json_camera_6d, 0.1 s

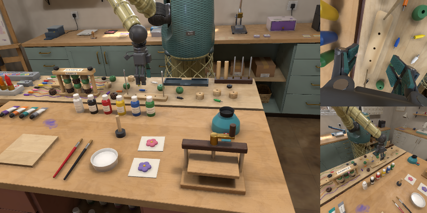R -86 -145 1252, 7 86 51, 25 -51 82, 80. Base. Camera 1467, -7 -86 -51
{"arm": {"position": [-0.086, -0.145, 1.252], "rotation": [-0.966, -0.066, 0.251, 0.249, -0.511, 0.823], "gripper": 0.080}, "base": [0.000, 0.000, 0.000]}

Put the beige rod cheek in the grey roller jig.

{"arm": {"position": [-0.084, -0.136, 1.259], "rotation": [-0.966, -0.067, 0.252, 0.250, -0.511, 0.823], "gripper": 0.079}, "base": [0.000, 0.000, 0.000]}
